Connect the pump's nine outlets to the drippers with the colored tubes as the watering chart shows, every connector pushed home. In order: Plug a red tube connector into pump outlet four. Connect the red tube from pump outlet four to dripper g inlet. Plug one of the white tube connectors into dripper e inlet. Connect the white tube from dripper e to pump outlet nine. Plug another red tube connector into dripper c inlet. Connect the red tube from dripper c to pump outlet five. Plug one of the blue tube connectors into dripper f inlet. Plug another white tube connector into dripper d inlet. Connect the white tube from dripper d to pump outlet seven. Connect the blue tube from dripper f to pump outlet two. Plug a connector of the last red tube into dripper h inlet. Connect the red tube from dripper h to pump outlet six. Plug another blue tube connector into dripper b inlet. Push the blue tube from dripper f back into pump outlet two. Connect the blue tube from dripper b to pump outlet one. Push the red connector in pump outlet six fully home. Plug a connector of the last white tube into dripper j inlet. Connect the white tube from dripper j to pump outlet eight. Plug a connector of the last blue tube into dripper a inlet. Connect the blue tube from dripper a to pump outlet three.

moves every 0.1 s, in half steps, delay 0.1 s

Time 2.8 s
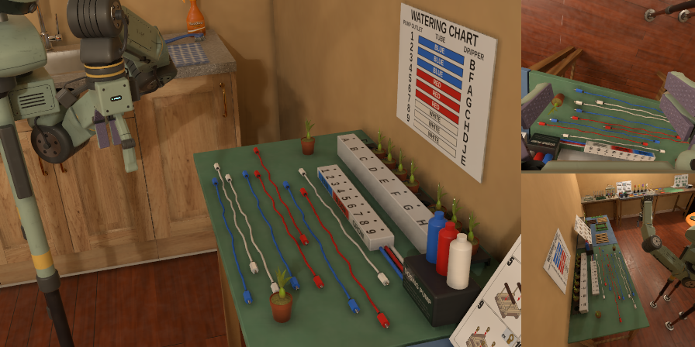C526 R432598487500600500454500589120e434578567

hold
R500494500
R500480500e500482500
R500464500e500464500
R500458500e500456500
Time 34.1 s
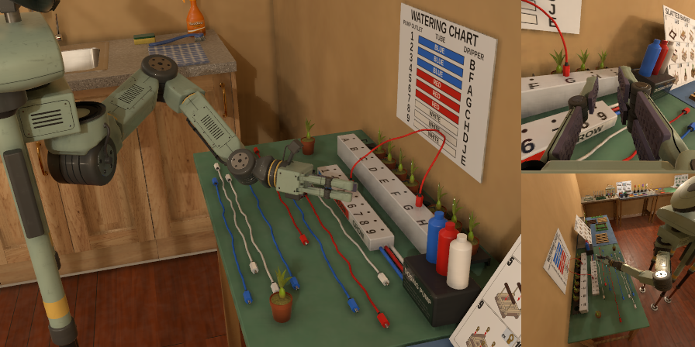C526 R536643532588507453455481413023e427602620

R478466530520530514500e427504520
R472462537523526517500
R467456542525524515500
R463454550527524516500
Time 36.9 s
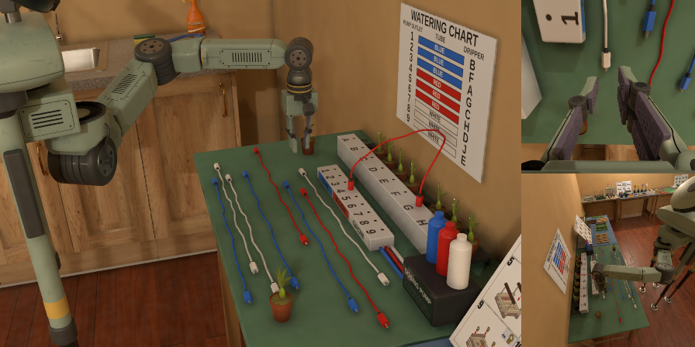C526 R516652616497600508403499476023e427590617

hold
hold
R502524490496500499500
R504546480492500498500
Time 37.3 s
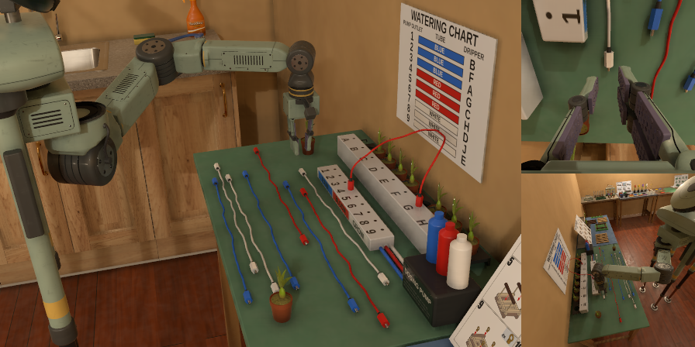C526 R517653616498599510403500475023e428590616

R504554478490502498500
R504550480491500496500
R502542488
R501536496498500500500
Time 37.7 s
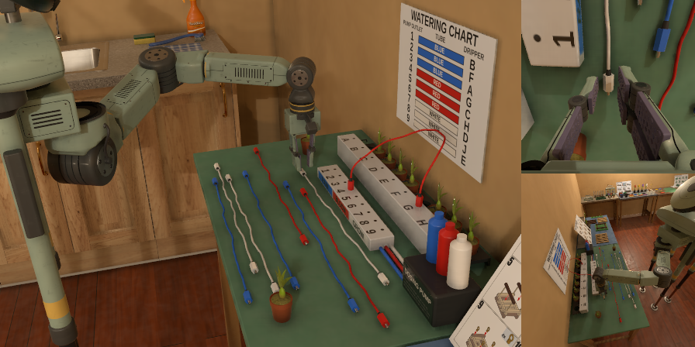C526 R518664612499600504403500475023e429596618

R500530500
R500524500
R500512500
hold
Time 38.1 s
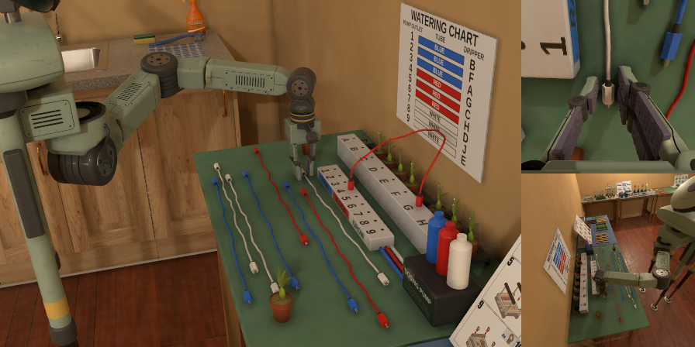C526 R518669611499600503403500476023e429600619

R500506500
R500506500500500500476
hold
hold
hold
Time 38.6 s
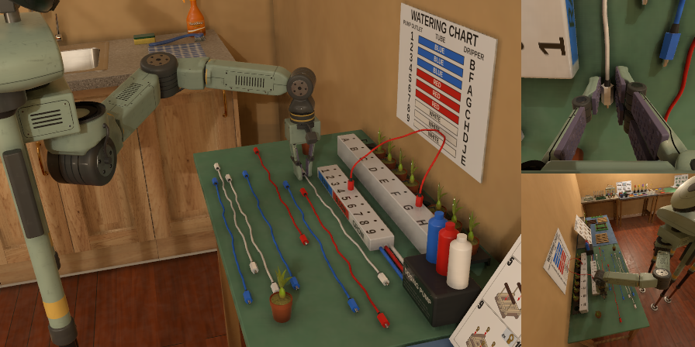C526 R518670611499600503403500476017e429600619

R502504500
hold
hold
hold
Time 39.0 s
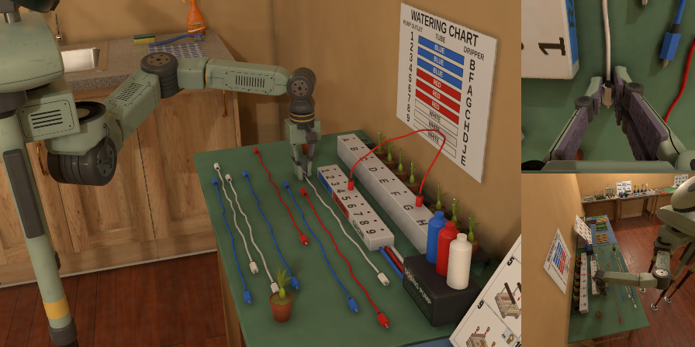C526 R518670611499600503403500476013e429600619

hold
hold
R503496496484500497500
R501490494468502496500
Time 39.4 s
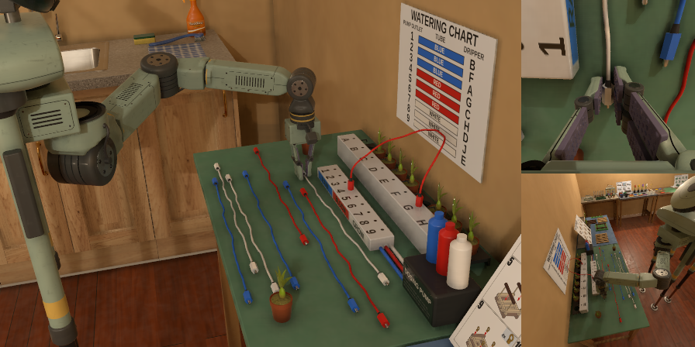C526 R518670611499600502403500476013e429600619

R500482490462502494500
R501478486462500494500
R502476482463500492500
R500474478461498492500
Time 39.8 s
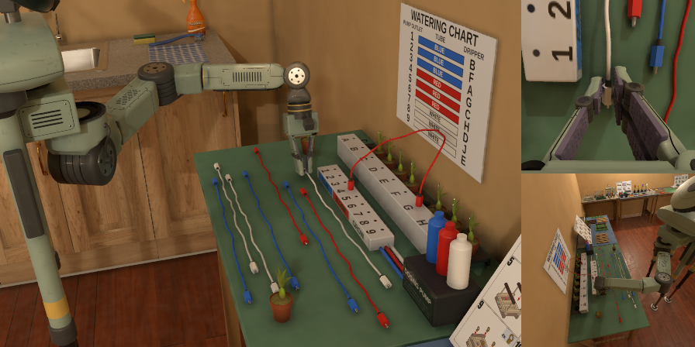C526 R518666609504597474403498477013e426606621

R502472472463498492500
R502468468461498492500
R503466464461496492500
R504464462463494492500
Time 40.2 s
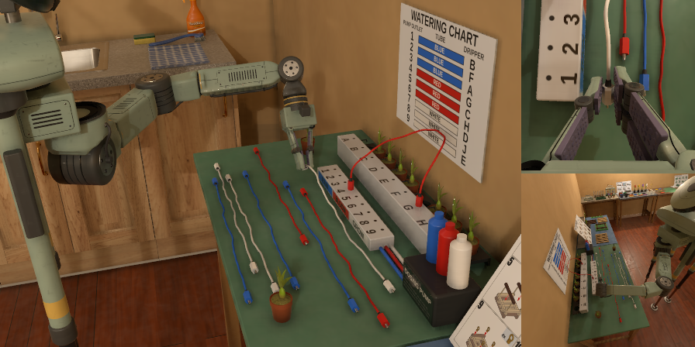C526 R518660603509587452403497476013e423613623

R503460456463492490500
R504456450463492490500
R505454446465490491500
R506450442466488489500
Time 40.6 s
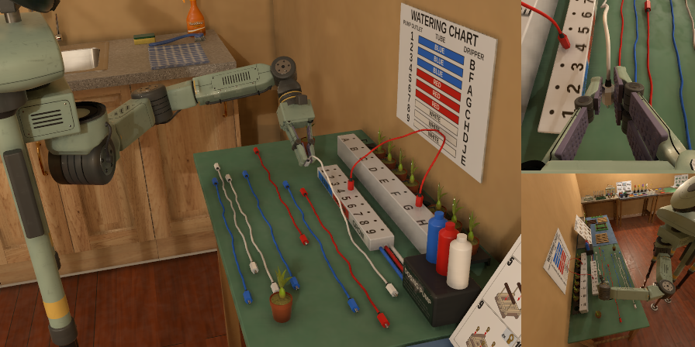C526 R520650592519567429404497471013e420621624

R506448438466486489500
R508444432466482489500
R508442430467480491500
R511438427467478491500e467530501
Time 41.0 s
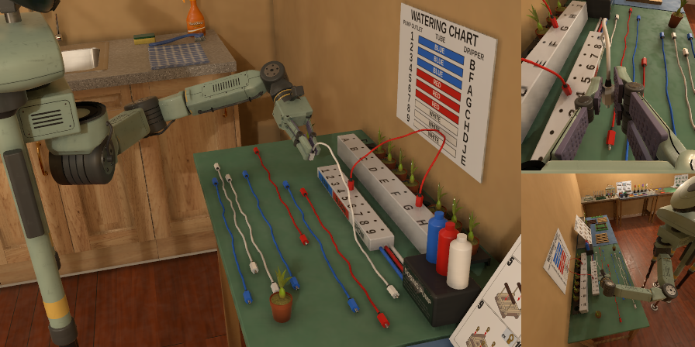C526 R521638578533546418408496461013e414629625

R513440427471476490500
R514442429473474491500
R515446434475472493500
R518450440476468495500
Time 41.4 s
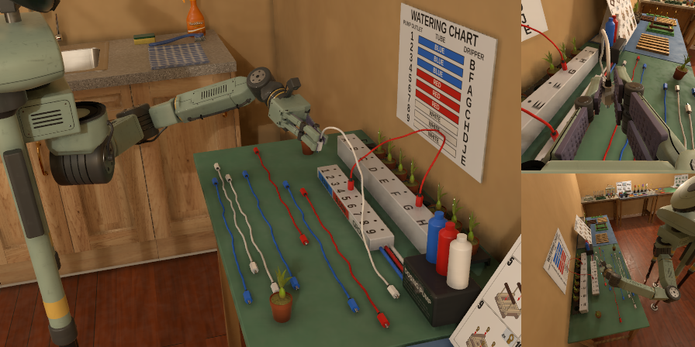C526 R524625563551526418416492446013e408634625

R519458447478466498500
R519466457480466498500
R522478472482466498500
R524490484482464498500
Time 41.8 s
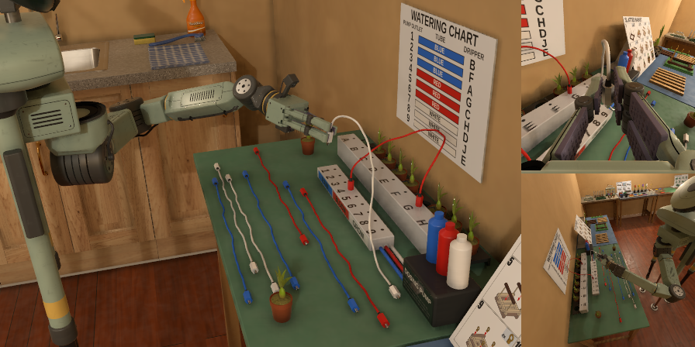C526 R529617552570513430432483429013e403630626

R522508500484464499500
R520524512486464497500
R518544522489464496500
R515558527493462496500e524402480
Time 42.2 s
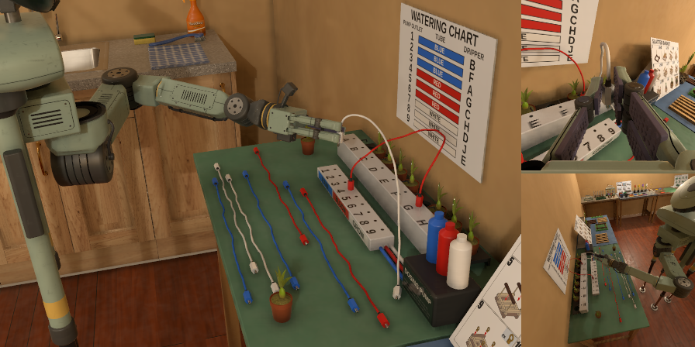C526 R533619553586504449452475416013e401610626

R510566522497462495500e545422479
R505566515503460495500e562442478
R504558503509460496500e576468479
R503550495513460498500e576502487
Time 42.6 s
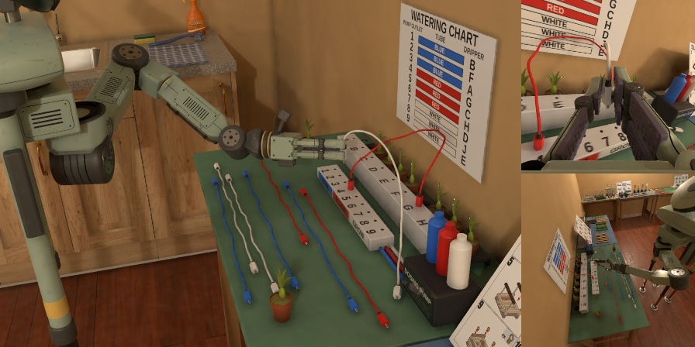C526 R535633557597500475476475406013e409594622

R502538490512462500500e581512484
R501532486514462503500e588510477
R503526484513462505500e597510467
R505520487513464505500
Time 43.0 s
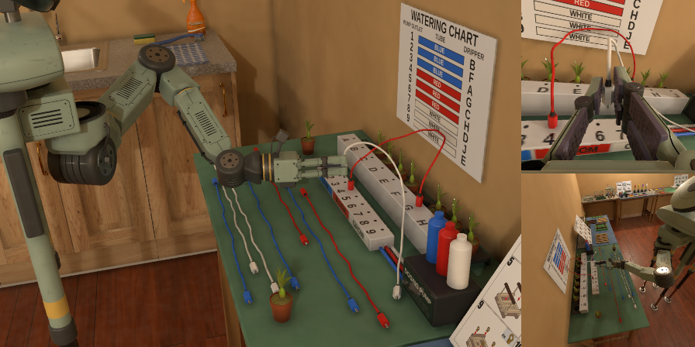C526 R535640555600502503503484401013e426595619

R506516489513464505500
R508512491513462507500
R509510496513462509500
R514508501511466508500
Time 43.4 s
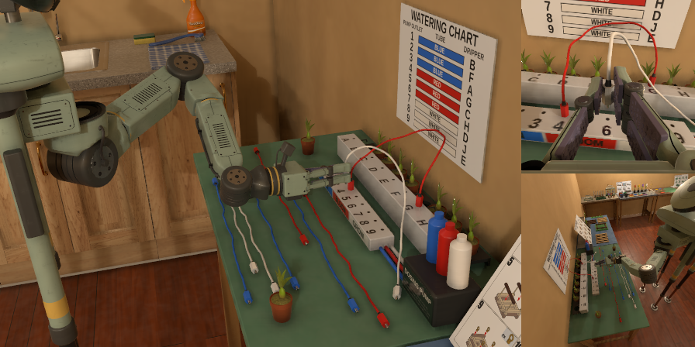C526 R536644553595504529530494405013e445599611

R538506514507474506500
R564506527504484503500
R582508539e512502490
R587508542
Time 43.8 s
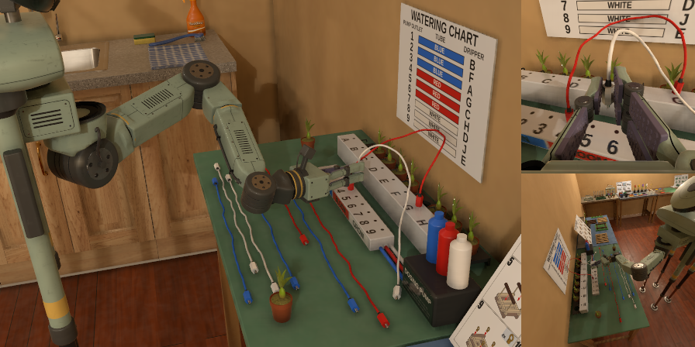C526 R546645557589506546546500411013e456603604

R583506541
R572506535
R560504526
R545502519
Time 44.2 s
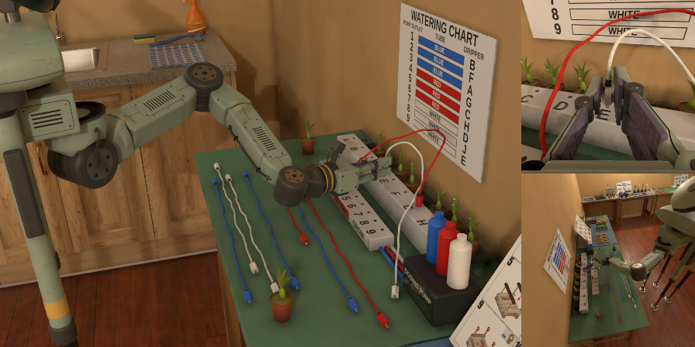C526 R561647565589506546546500411013e457604602

R524500511
R509500504
hold
hold
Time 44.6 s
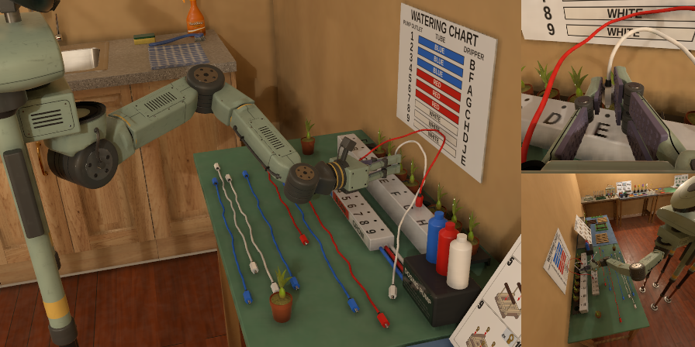C526 R567647568589506545545500411013e458605602

hold
R500508500
R500516500
R500518500
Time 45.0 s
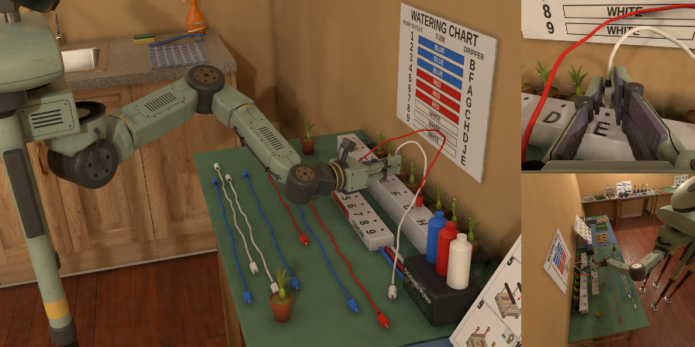C526 R567648568589506545545499411013e458606602

R500518500
R500518500
R500520500e507506493
R500526500
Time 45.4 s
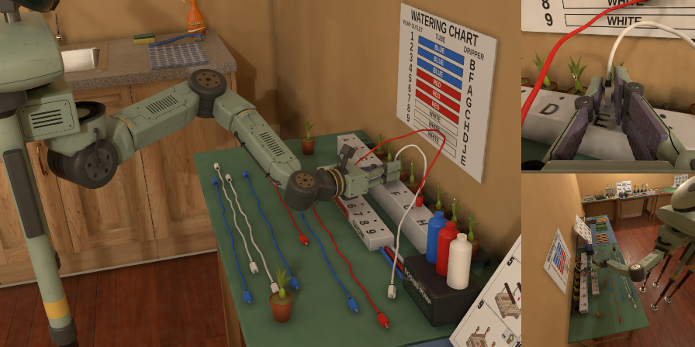C526 R567651568589505545545499411013e459608602

R500530500
R500528500499500504500
hold
hold
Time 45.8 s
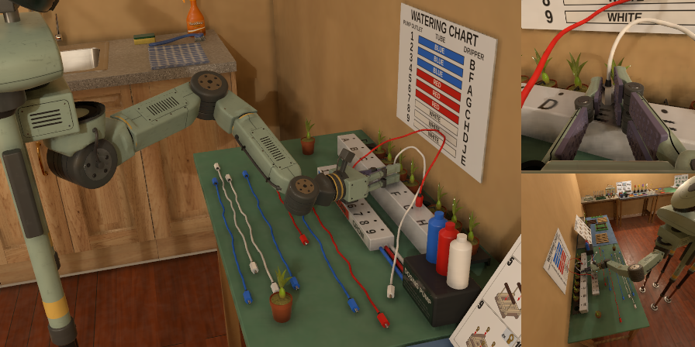C526 R567653568589503545545499411013e460610601

R502508500
R502496500
R502494500
hold
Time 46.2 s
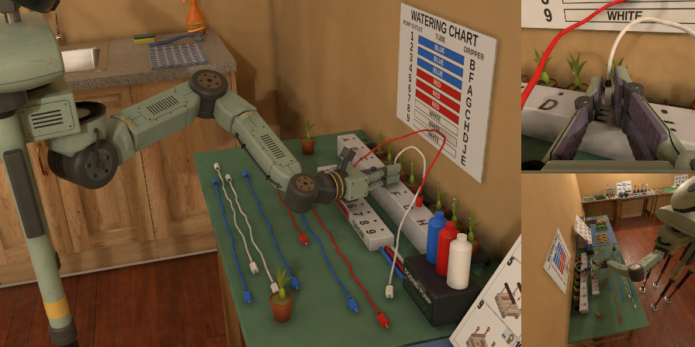C526 R567653568589506545545500411013e459609601

hold
hold
hold
hold
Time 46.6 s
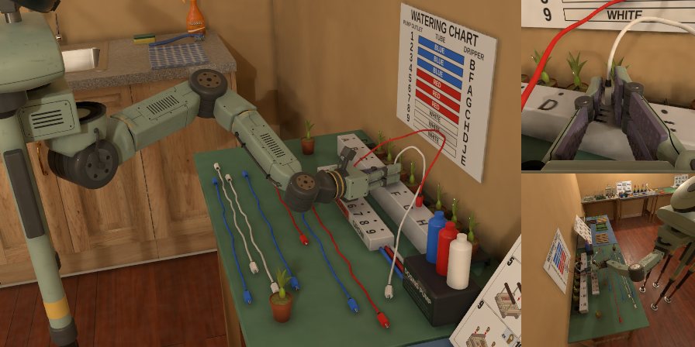C526 R567653568589507545545500411013e459608601

hold
R500498500500500498515
R500500500500500498511
hold
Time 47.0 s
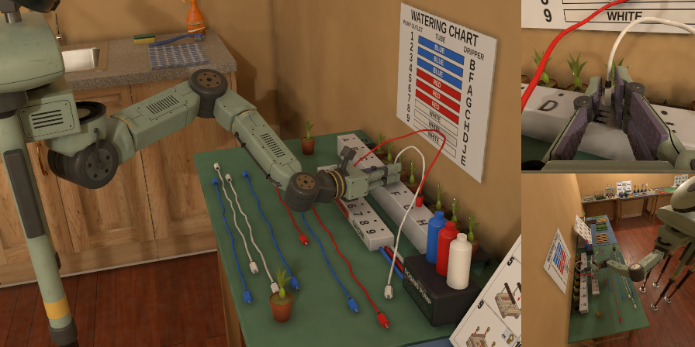C526 R567652568589506545545500411016e459608601

R496504497
R482496490
R463488482
R444488474
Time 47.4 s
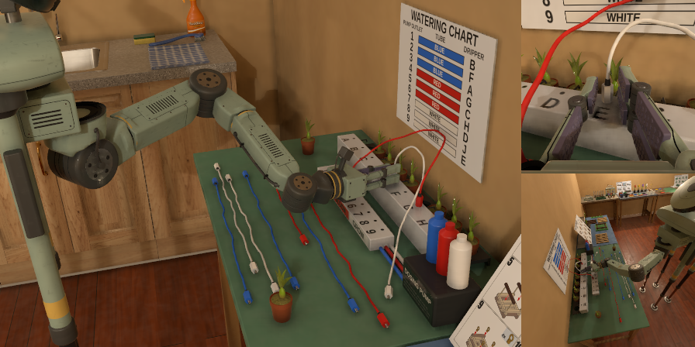C526 R564652567589506545545500411024e459608602

R433492468
R419494459e495490503
R410494453e500490498
R413494456497500504500
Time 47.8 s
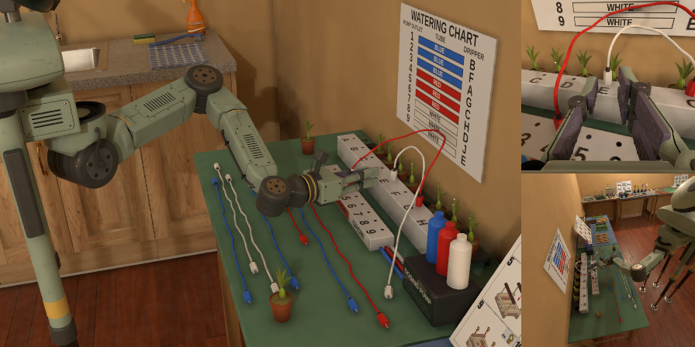C526 R549650559589506545545500411024e457606603

R424494462492502509500
R449492478485504515500
R476492489478506520500
R489494496473504523500
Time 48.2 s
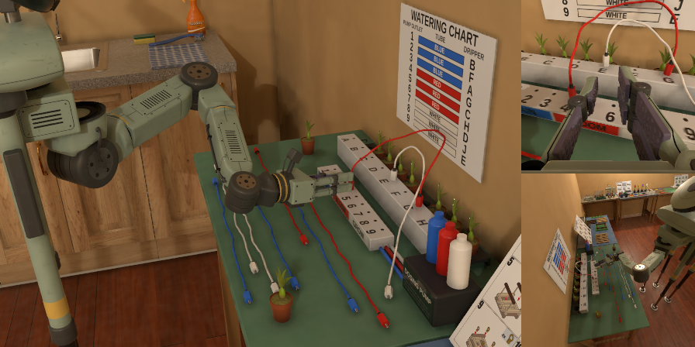C526 R535648552589517541543495410024e454604605

R494496501472502525500
R498496502472500527500
R502494500472498527500
R507494497474496527500
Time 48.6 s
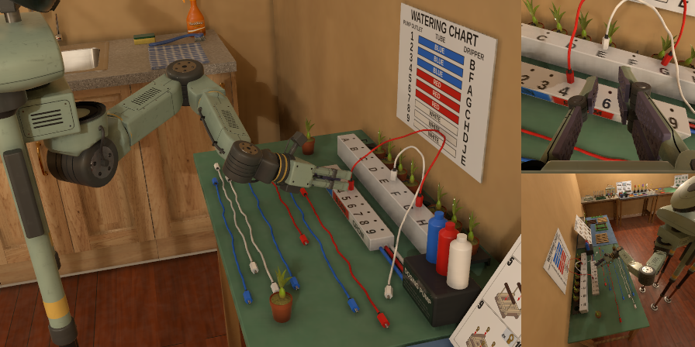C526 R534647552584542535544485411024e446603611

R509496496474492527500
R509494486474490527500
R509492475476488526500
R510490461478486526500e543492468
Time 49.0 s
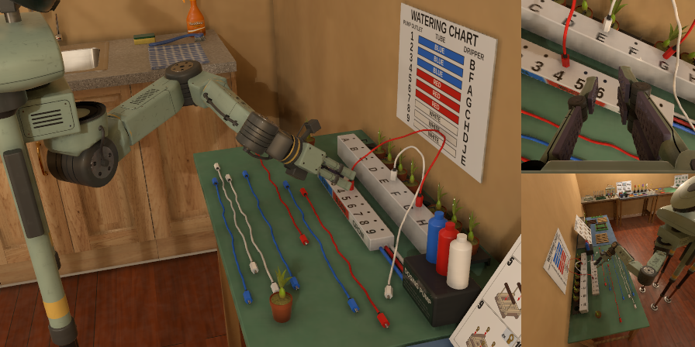C526 R536646551573561530551478417024e446604611

R508490449478484526500e551490459
R509488435476482526500e559494449
R509488424478482526500e566498438
R509490414479482524500e568500428
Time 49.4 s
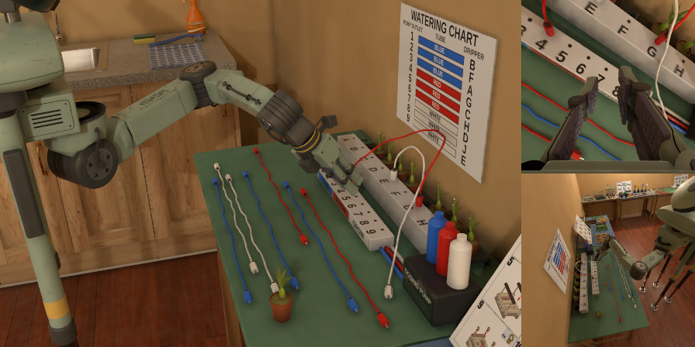C526 R538643538554580524567476429024e457602602

R511490406479480522500e565500423
R514494403479480522500e562500415
R517494397479480522500e559504408
R519496398479478522500e551506408
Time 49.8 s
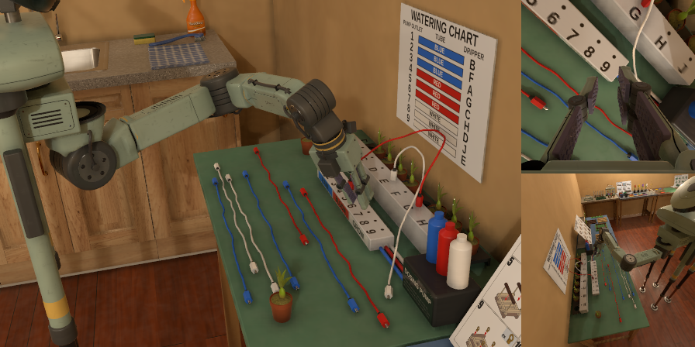C526 R541642517536592517580479444024e471602585

R520498400479478522500e546508405
R521502406480478520500e536510411
R523506409478478520500e530510414
R522508421480478520500
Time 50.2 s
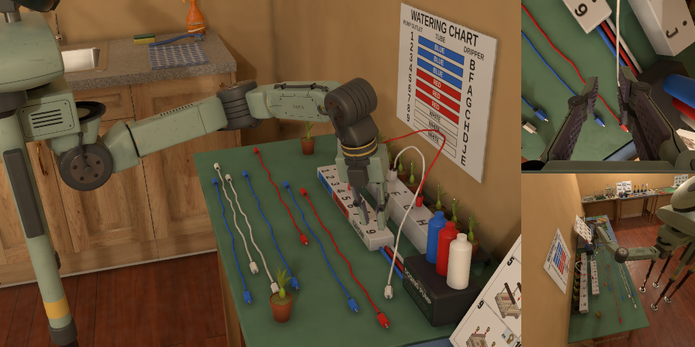C526 R545641496517598507591487461024e482604565

R523510429480476520500
R517516444480476520500
R514520462482478519500
R507512483490486510500
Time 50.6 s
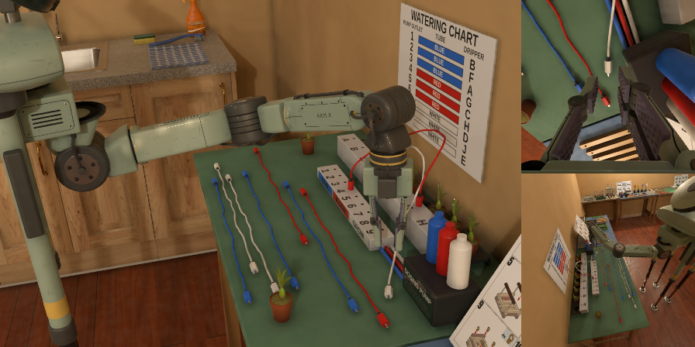C526 R549644482501600493598498479024e486607548

hold
hold
hold
hold
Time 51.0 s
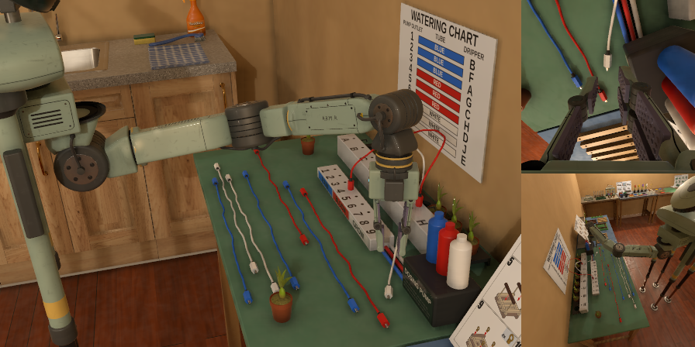C526 R550645481498600490599500483024e487608545

hold
R500524502500502498496
R499550506503504495500
R498564508505504495500
R499562506506504493500e500524518
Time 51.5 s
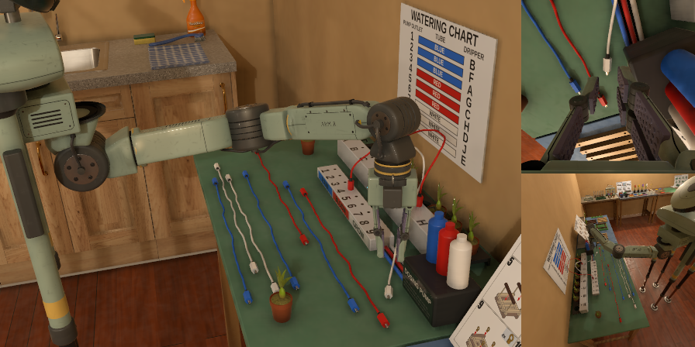C526 R550650481500600491598499482020e487612547

R497556505506504493500
R497550504505504495500
R500542502
R502536500
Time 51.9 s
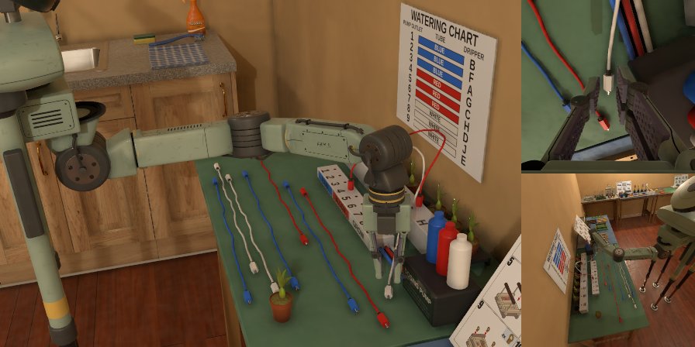C526 R549663482504600495598495479020e487617551

R504532503
R504528503
R504518503500500500480
hold
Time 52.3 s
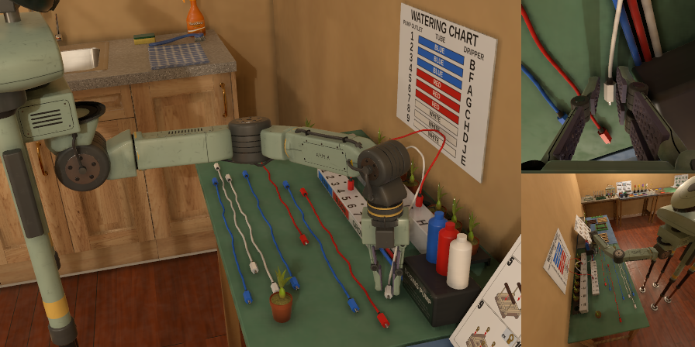C526 R549669482505600496597494478019e486620551

hold
hold
R502504500
hold
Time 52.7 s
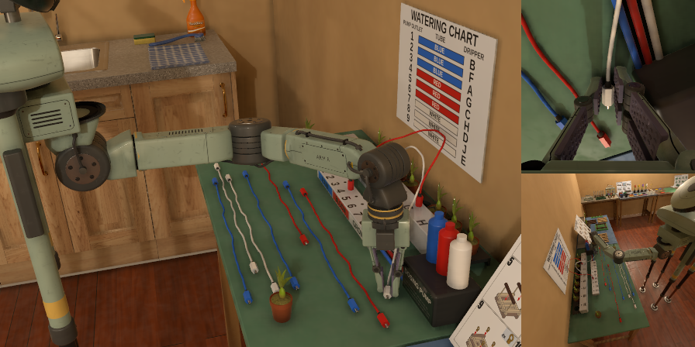C526 R549670482505600496597494478014e486621551

hold
hold
hold
hold
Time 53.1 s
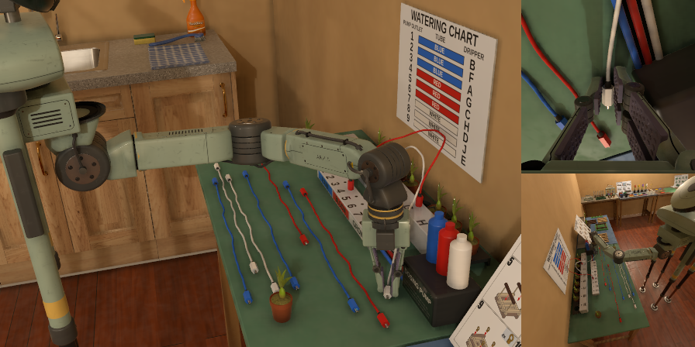C526 R549670482505600496597494478013e486621551

R501486504507508493500
R500470508516516483500
R497460514518520479500e497460514
R494458521521520478500
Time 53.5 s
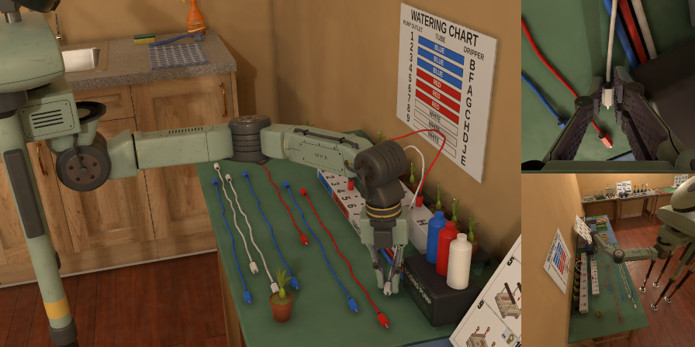C526 R550667483511599501596490472013e486618552

R494462529521520478500
R494466531521520478500
R492468537521520478500
R490470539521520478500
